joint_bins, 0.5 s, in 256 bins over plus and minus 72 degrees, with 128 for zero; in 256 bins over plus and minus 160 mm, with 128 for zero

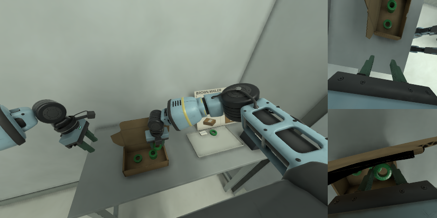R joints 106 18 -117 89 88 -62 73, 496 -78 93, 9 0 -100, -1 -100 0, 49. L joints 108 48 -100 97 102 -71 -43, 494 212 206, 0 -26 -97, -100 1 0, 46. Torso joints 491. Base. Head -15 37. Camera 133 -22 628, 77 -20 -61, -25 -97 0

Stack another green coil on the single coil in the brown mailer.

116 98 130 97 129 128 130 91 128 128 128 128 128 128 128 106 128 128 128 128 128 128
